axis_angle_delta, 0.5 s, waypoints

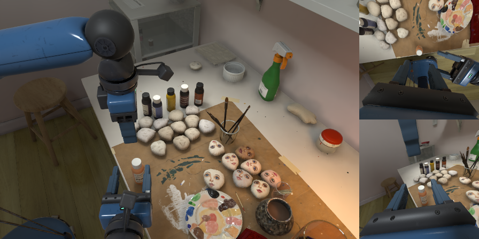R 507 -126 902, 45 88 -17, 89 -45 0, 60. L 540 -65 981, 0 0 -100, -37 -93 0, 50. Camera 449 -434 1397, 35 59 -73, 86 -51 1

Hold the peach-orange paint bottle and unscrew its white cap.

right position: 0.0 0.1 -9.0
left position: 0.0 0.0 -9.0; rotation: -0.14 -0.02 0.99 0.1
